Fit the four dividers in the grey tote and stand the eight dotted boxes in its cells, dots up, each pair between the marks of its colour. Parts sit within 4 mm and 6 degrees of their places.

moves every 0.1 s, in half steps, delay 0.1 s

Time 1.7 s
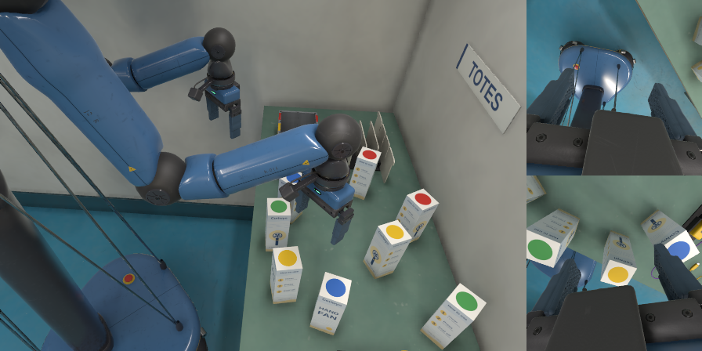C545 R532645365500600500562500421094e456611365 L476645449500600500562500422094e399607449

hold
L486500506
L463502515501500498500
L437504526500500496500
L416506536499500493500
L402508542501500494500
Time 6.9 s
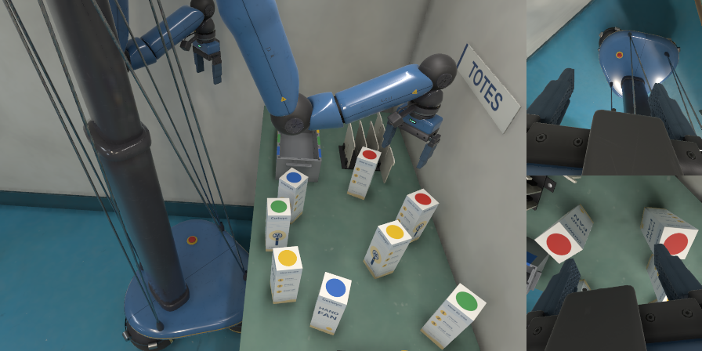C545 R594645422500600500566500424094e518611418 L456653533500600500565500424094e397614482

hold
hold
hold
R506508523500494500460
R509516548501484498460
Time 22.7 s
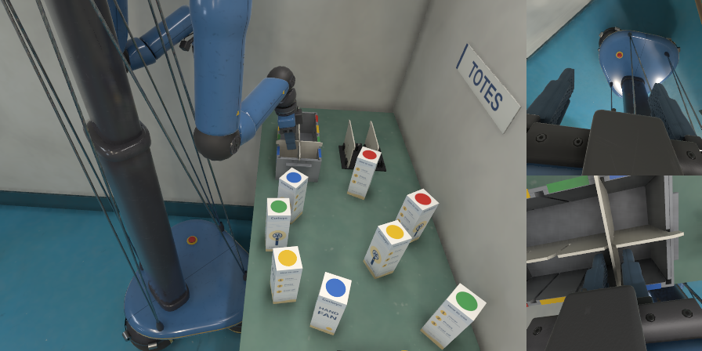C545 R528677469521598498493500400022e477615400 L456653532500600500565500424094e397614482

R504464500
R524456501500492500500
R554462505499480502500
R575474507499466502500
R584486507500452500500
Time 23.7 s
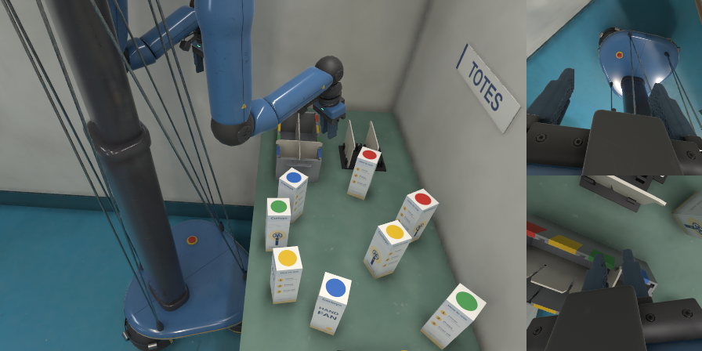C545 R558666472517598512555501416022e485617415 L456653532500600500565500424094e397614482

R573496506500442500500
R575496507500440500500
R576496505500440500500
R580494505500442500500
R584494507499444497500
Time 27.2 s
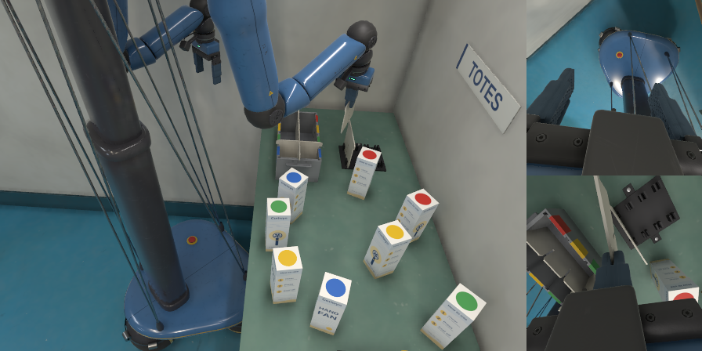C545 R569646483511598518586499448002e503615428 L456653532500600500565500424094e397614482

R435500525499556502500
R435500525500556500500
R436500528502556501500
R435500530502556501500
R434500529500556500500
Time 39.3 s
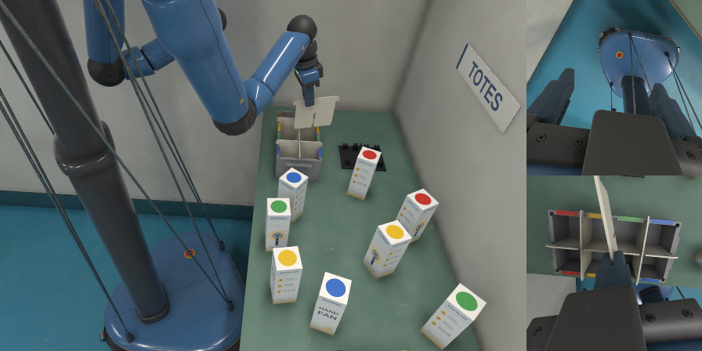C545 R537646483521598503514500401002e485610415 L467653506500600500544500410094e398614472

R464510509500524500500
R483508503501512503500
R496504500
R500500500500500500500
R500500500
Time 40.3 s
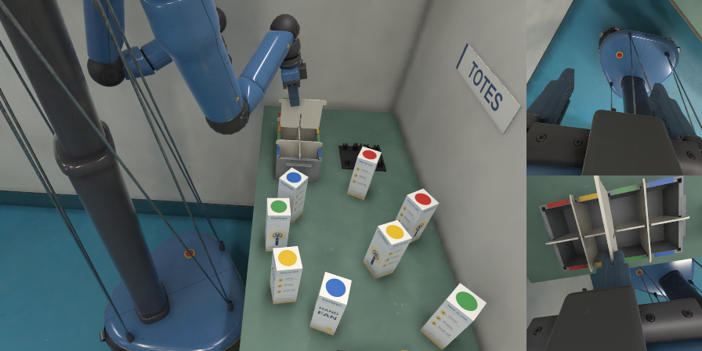C545 R529648485521598499493500400002e482610416 L467653506500600500544500410094e397614472

R500512500
R500518500
R500526500
R500538500
R500548500
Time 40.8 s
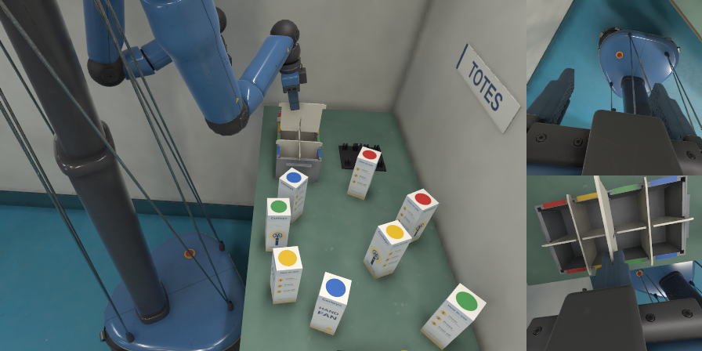C545 R529652484521598498493500400002e481611415 L467653506500600500544500410094e397614472

R498558499
R500566500
R500566500
R500558500
R500546500
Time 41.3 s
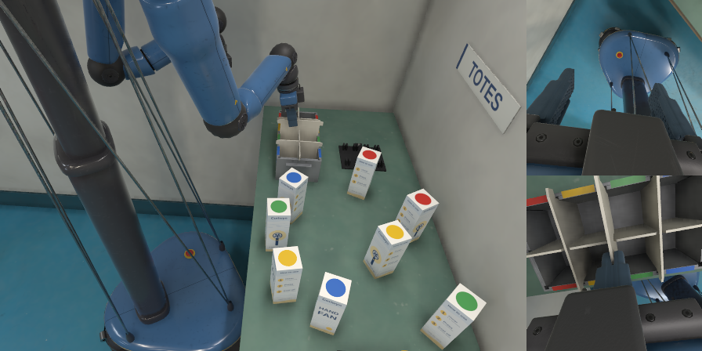C545 R529669484521598498493500400002e481611414 L467653506500600500544500410094e397614472

R500532500
R500516500
hold
hold
R498500499500500500520
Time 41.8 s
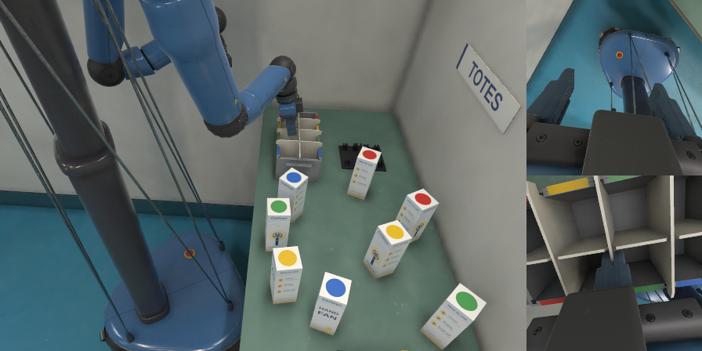C545 R529677484521598499493500400002e481611414 L467653506500600500544500410094e397614472

hold
hold
R500500500
hold
hold
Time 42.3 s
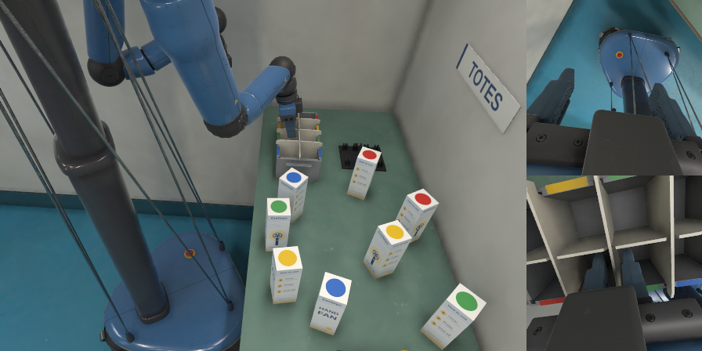C545 R529677484521598498493500400022e481611414 L467653506500600500544500410094e397614472

R500486500
R501462498
R508450484
R518454460499498502500
R530468432501496503540
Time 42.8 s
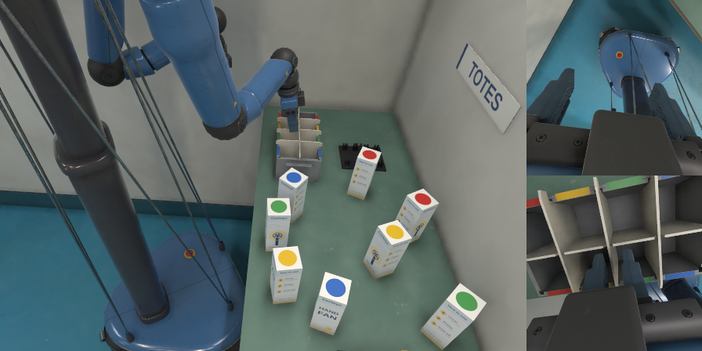C545 R531668480520598499494500400022e480612411 L467653506500600500544500410094e398614472

R543480407500492504540
R549486390499490506540
R551488387499488506540
R551488387499488506540
R550488389499488506536
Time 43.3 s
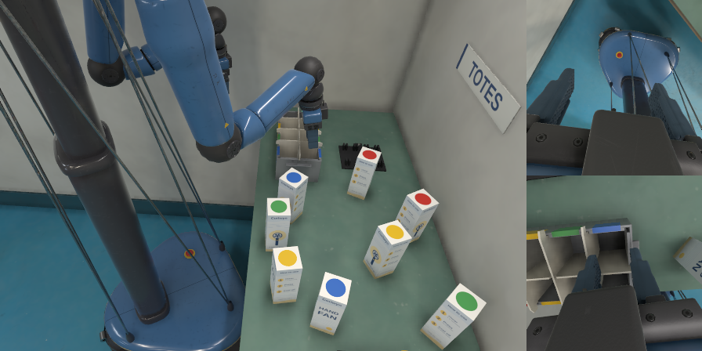C545 R543663455516599501503500400046e478615399 L467653506500600500544500410094e398614472

R552488390499486506500
R551488387497486505500
R553488388497486505500
R554488386497486505500
R554488386497486505500
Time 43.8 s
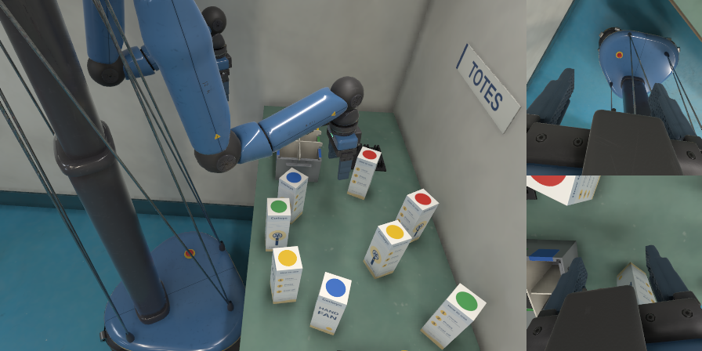C545 R557660423509600502516501401075e478616391 L467653506500600500544500410094e397614472

R552488385496488507500
R553488388496488507500
R553488388497488505500
R553488388497488505500
R551488391497490505500
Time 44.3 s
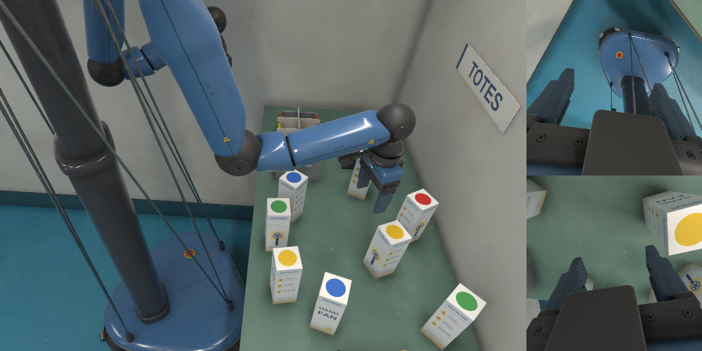C545 R571657392503600502528501404075e489614387 L467653506500600500544500410094e397614472

R546488407495492504500
R533492431496494503500
R518494460
R507496486
hold
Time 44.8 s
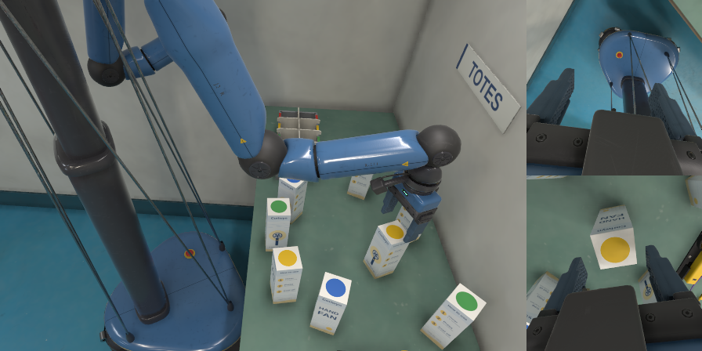C545 R580655373500600501534501406075e501610381 L467653506500600500544500410094e397614472

hold
R500500500
R501514498500500500494
R503540499
R502554501
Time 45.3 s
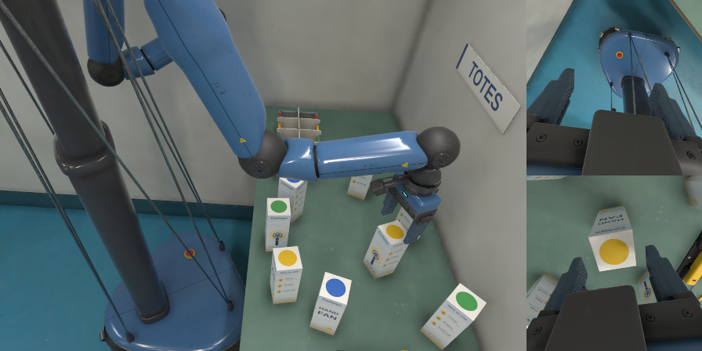C545 R580657373500600500534500406074e501610381 L467653506500600500544500410094e397614472

R499554502500500500496
R497538501
R498516499500500500494
hold
R500498500498500499494
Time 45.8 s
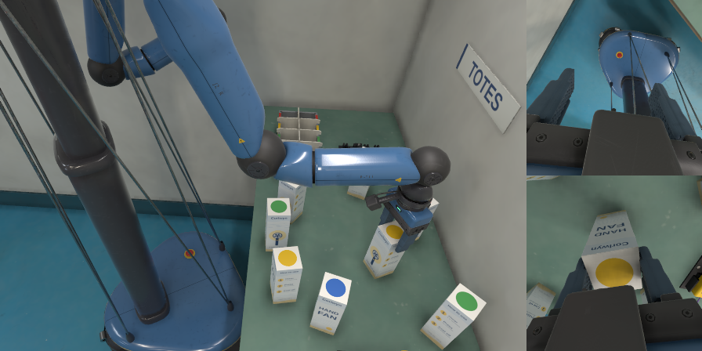C545 R580667373500600500534500406058e501610381 L467653506500600500544500410094e397614472

hold
R500500500500500500495
R499486502
R497460505
R488444523500502500504
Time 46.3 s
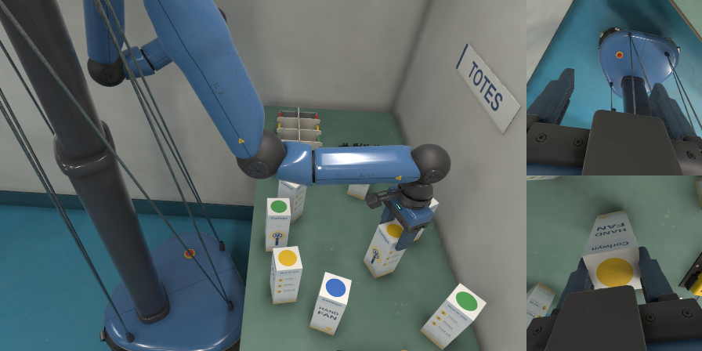C545 R580663373500600500534500406055e500610382 L467653506500600500544500410094e397614472

R469444552500504500500
R455452578500506500500
R446460596500508500500
R442468605502510496500
R439470606504512493500
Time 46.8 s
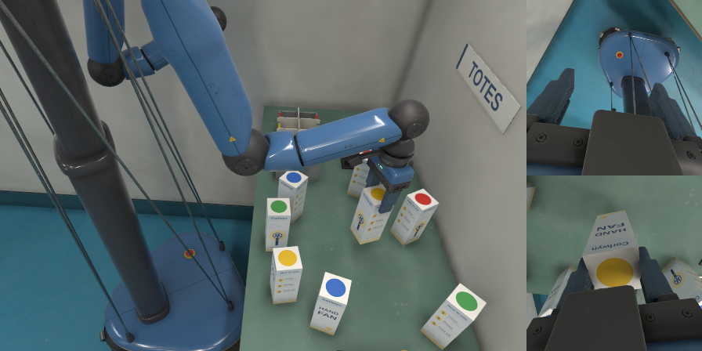C545 R569652392501600499528499404055e493613386 L467653506500600500544500410094e398614472

R437468605505512491500
R436466602506512488500
R438468603511512488500
R443468603512512490500
R451468605514514491500
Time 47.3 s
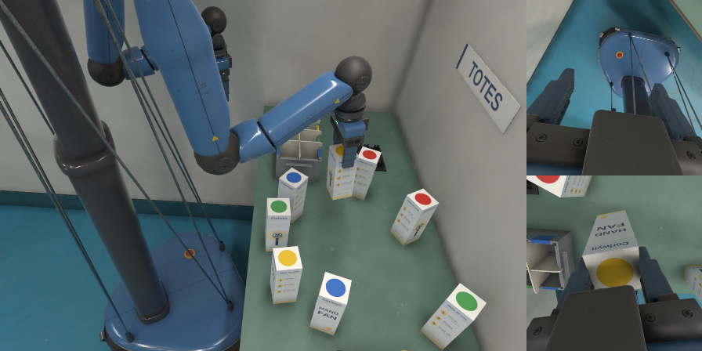C545 R552643421512599504517502401055e478616390 L467653506500600500544500410094e398614472

R456470608514514494500
R462474609513512496500
R470478611512512499500
R476484616510512503500
R486488623508510506500
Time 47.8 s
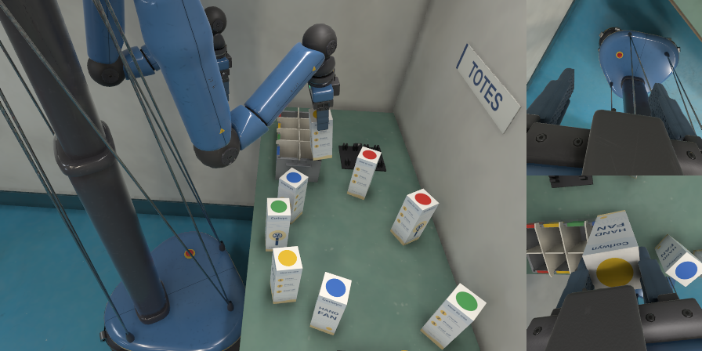C545 R542636450517598513505512401055e478616395 L467653506500600500544500410094e398614472

R494492625502510510500
R501496624495510513500
R509500615490508515500
R512504594486506515500
R512506569486504513500
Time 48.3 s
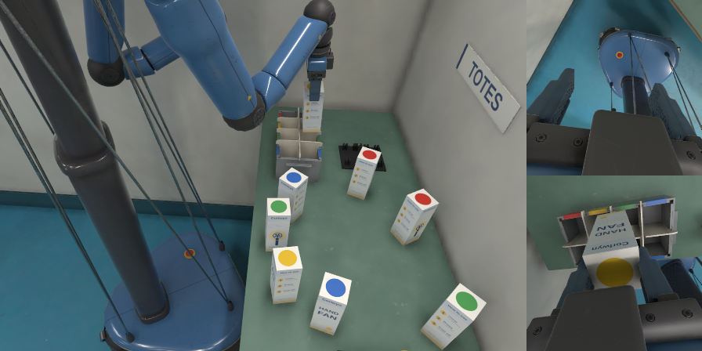C545 R542636484505600505494506400055e493605421 L467653506500600500544500410094e397614472

R510510546489502508500
R507508526493500505500
hold
hold
R500500500
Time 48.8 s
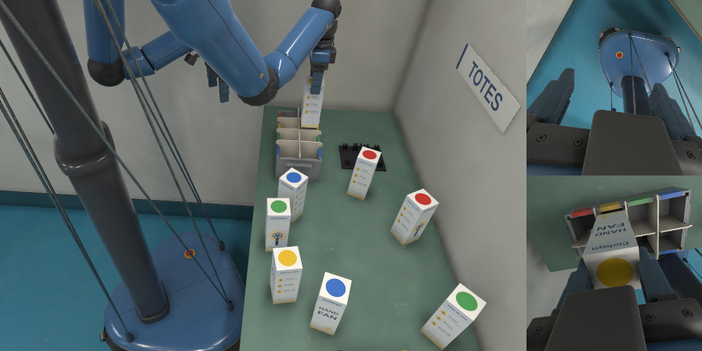C545 R543637491500600500493500400055e498599429 L467653506500600500544500410094e397614472

hold
hold
R499500502
R499502502
R499504502
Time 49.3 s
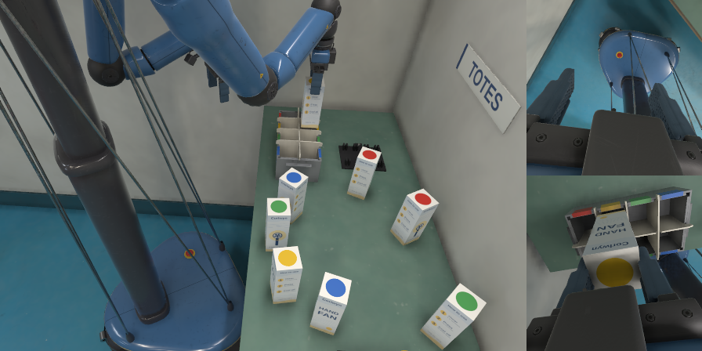C545 R543638491500600500493500400055e498599429 L467653506500600500544500410094e397614472

R499506502
R497516501
R496528498
R496538498
R498546499
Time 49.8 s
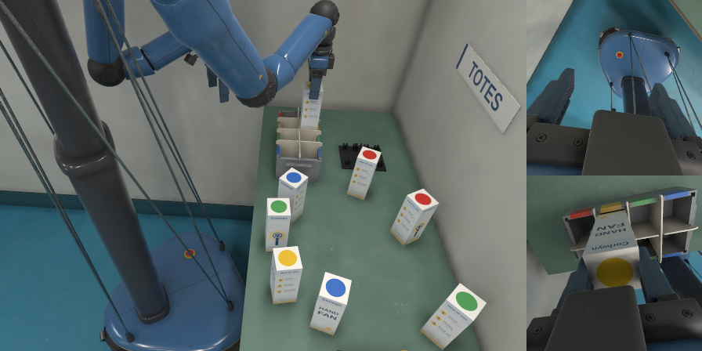C545 R543643492500600500493500400055e497600428 L467653506500600500544500410094e397614472

R500558500
R500564500
R500564500
R500560500
R500546500
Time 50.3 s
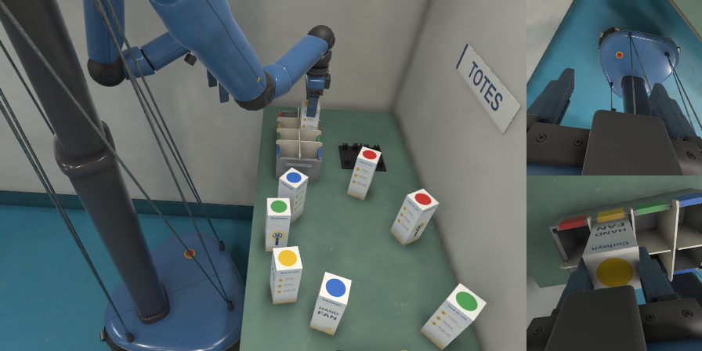C545 R543662492500600499493499400055e496601427 L467653506500600500544500410094e397614472

R498530499
R498514499
hold
hold
R500500500500500500519
hold
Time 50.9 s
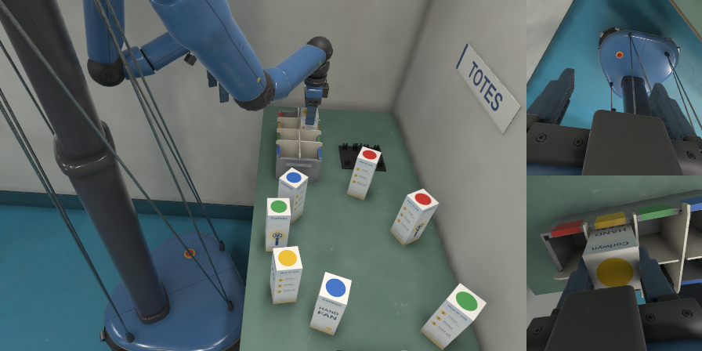C545 R543666492500600500493500400055e496601427 L467653506500600500544500410094e397614472

hold
hold
hold
hold
R501488498
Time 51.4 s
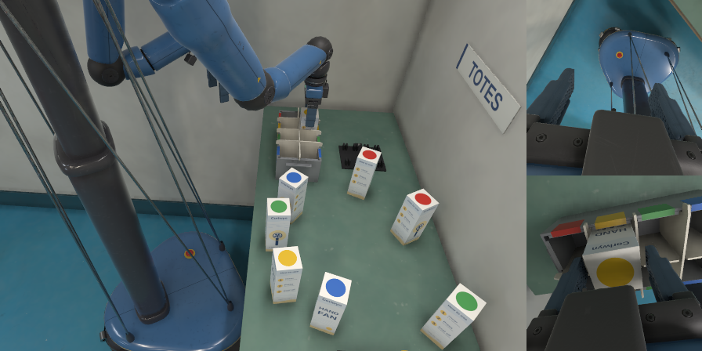C545 R543666492500600500493500400074e496601427 L467653506500600500544500410094e397614472

R502466496
R511458488500498500500
R527462473500490500500
R544472453500478500500
R560484436500462500500
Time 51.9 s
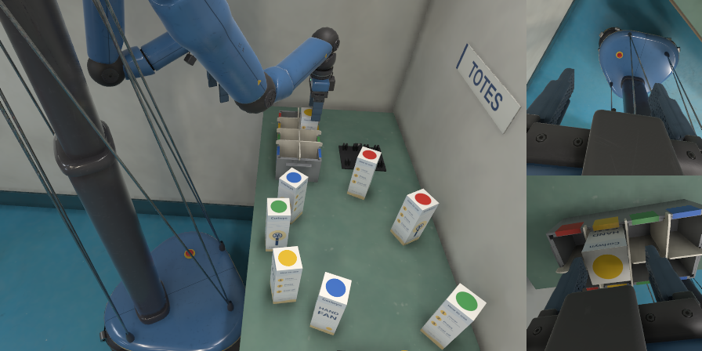C545 R547657487500600500499500400074e497602425 L467653506500600500544500410094e397614472

R564494427500450500500
R560496427499446502500
R556496430500446500500
R553496431500446500500
R550496429498444499500
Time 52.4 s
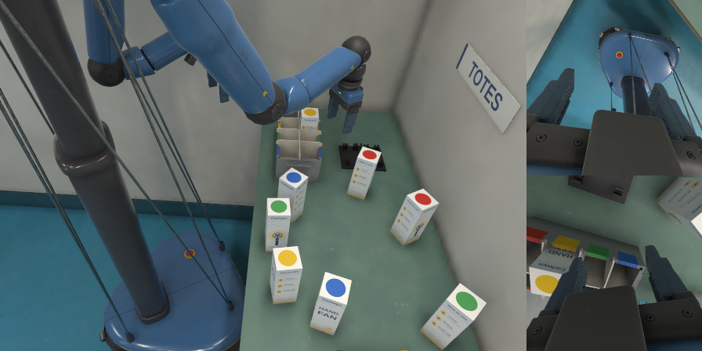C545 R563656468500600501545501411074e502603417 L467653506500600500544500410094e398614472

R551496427499444497500
R550496424500448500500
R549496422500450500500
R543498430498458499500
R530498446498470499500
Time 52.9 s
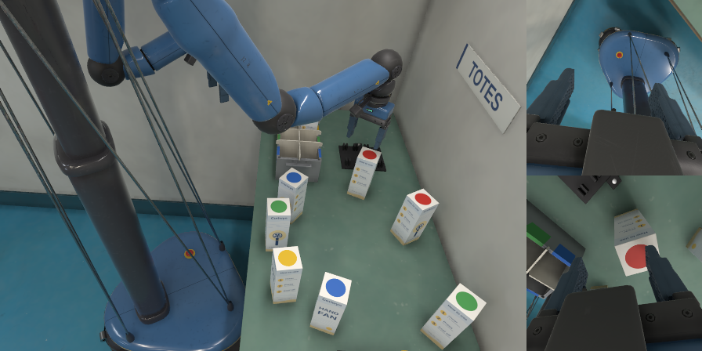C545 R577655447500600501583500444074e507604409 L467653506500600500544500410094e397614472

R516498468500482500500
R506498488
hold
hold
hold
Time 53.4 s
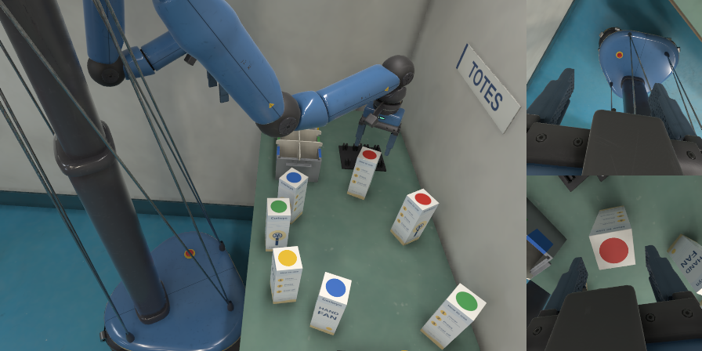C545 R581655441500600500588500453074e509604406 L467653506500600500544500410094e397614472

R500526500498500499494
R500552500
R497556501500502500500
R497546501
R500528500
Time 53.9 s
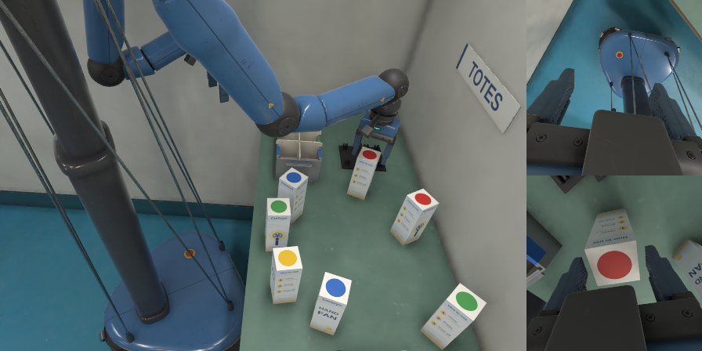C545 R580665441500600500588500452068e509604406 L467653506500600500544500410094e397614472

R500508500500500500494
hold
R498498499501500498494
hold
R500500500500500500495
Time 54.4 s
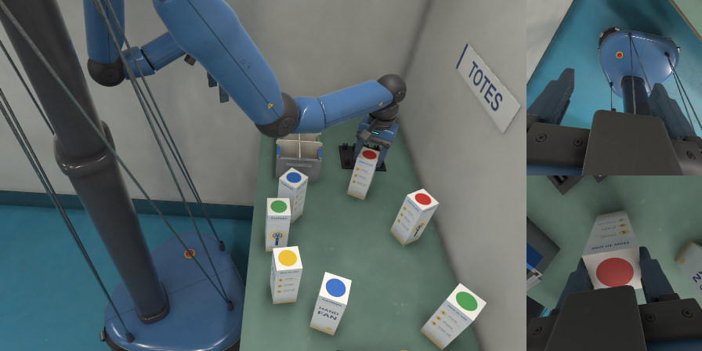C545 R580667441500600500588500452056e509604406 L467653506500600500544500410094e397614472

hold
R500496500
R498472504
R496444512500498500504
R486426536500494500500
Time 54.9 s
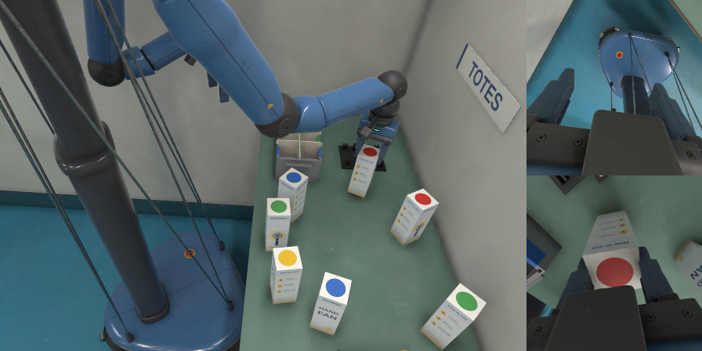C545 R580663442500600500588500453055e508604406 L467653506500600500544500410094e397614472

R477418562500490500500
R466418579501486498500
R458422586502484496500
R449426582506482492500
R444426575511482488500
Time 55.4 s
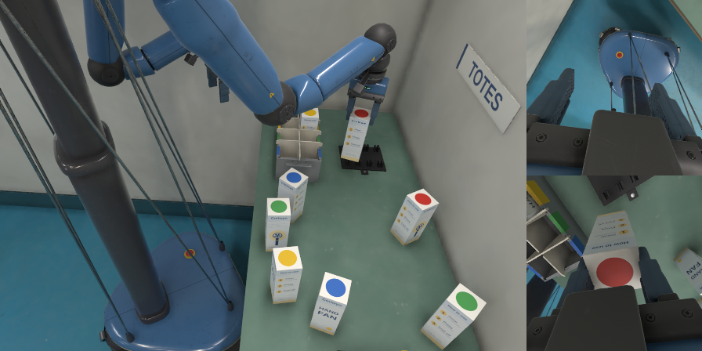C545 R570639463504600502594497465055e506602415 L467653506500600500544500410094e397614472

R438430572514480485500
R437434571514480485500
R436448577512480490500
R437462587506480496500
R445478598498482504500
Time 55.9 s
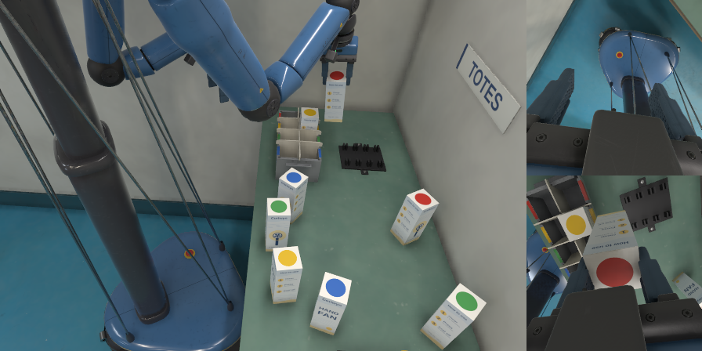C545 R553623484513598515598489483055e498603422 L467653505500600500544500410094e398614472

R453490600491486509500
R462502584488490510500
R471510561492492507500
R484522537495496506500
R493532519495498504500
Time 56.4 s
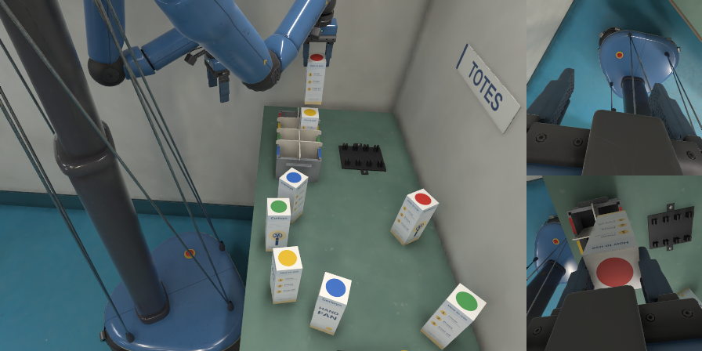C545 R543625505505600507600496493055e500593437 L467653506500600500544500410094e397614472

R500540509495500504500
R504542506495500504500
R505542507494500504500
R507536508492500503500
R504518506495500502500
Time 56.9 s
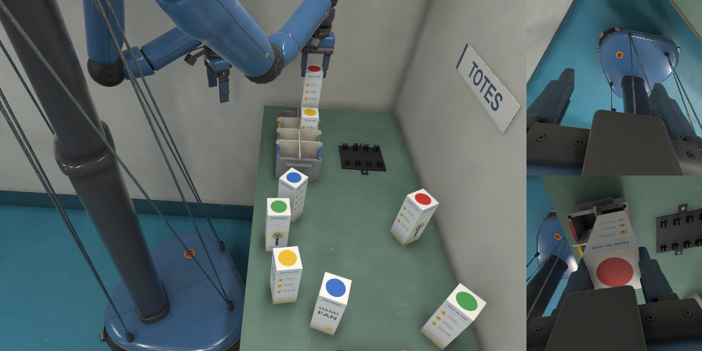C545 R544636507501600501600499493055e501591439 L467653506500600500544500410094e397614472

hold
hold
hold
hold
hold
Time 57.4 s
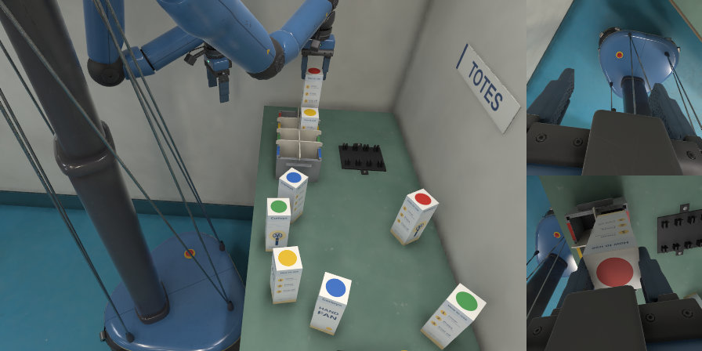C545 R544637507500600500600500493055e501589441 L467653506500600500544500410094e397614472

R500500500
R498502499
R498504499
R498506499
R496516498
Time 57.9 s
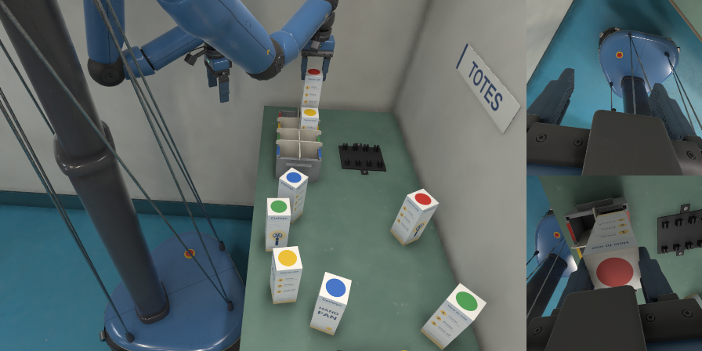C545 R544638507500600500600500493055e501589440 L467653506500600500544500410094e397614472

R495526497
R496538498
R499548497
R500558500
R502564501
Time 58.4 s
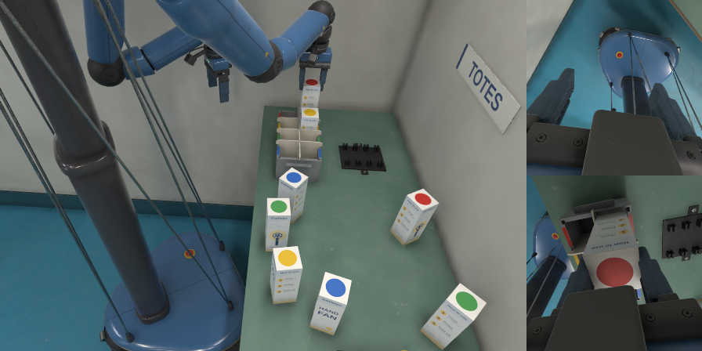C545 R543649507500600500600500493055e500591440 L467653506500600500544500410094e397614472

R500564500
R500558500
R500546500
R500530500
R500514500
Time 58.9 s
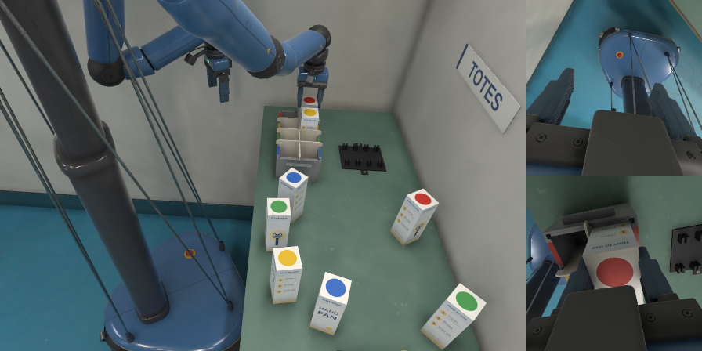C545 R544665507500600500600500493055e502588441 L467653506500600500544500410094e397614472

hold
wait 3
R500500500500500500519
hold
hold
hold
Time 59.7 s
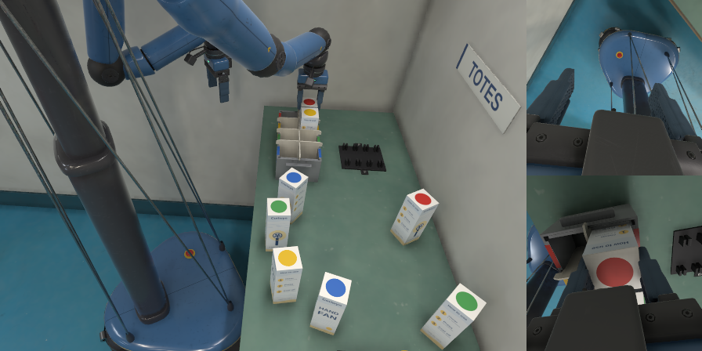C545 R544666507500600500600500493055e502588442 L467653506500600500544500410094e397614472

hold
hold
R499486497
R500464496
R506456479500502500500
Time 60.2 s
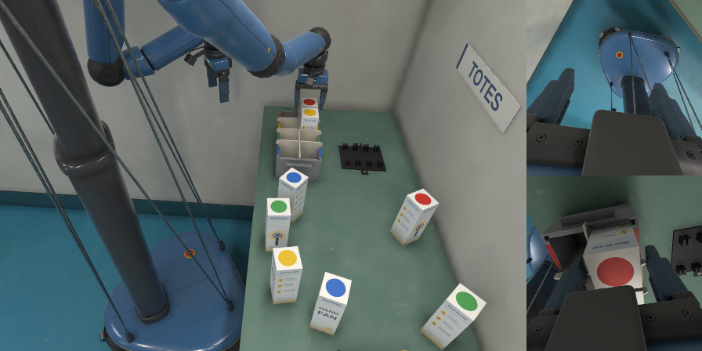C545 R544665507500600500600500493074e501589441 L467653506500600500544500410094e397614472

R517462450500508500500
R525476421499514502500
R535490397499520502500
R544498383500526500500
R548498381500530500500
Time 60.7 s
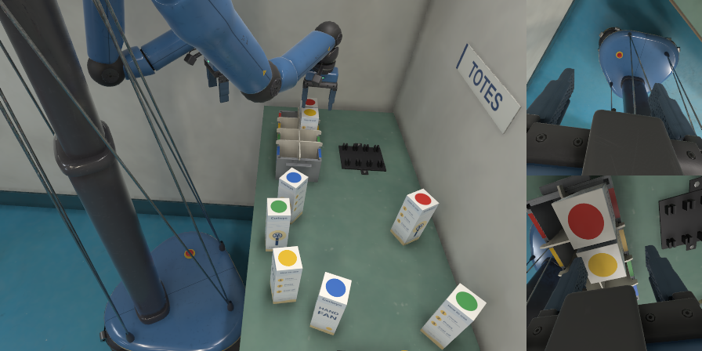C545 R549656491500600500599500483074e500599428 L467653506500600500544500410094e398614472

R549498383500534500500
R552498385498534499500
R556498387497534501500
R558498388499536502500
R561500390500536500500
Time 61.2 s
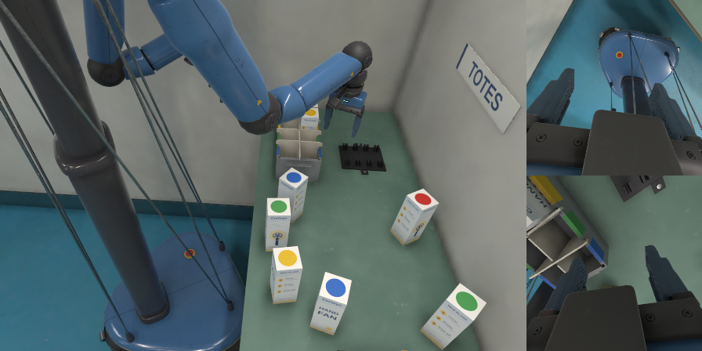C545 R563656459500600500589500454074e500607411 L467653506500600500544500410094e398614472

R565500392498536499500
R568496393498536499500
R571496397498534499500
R572498400498534499500
R575496401498532499500
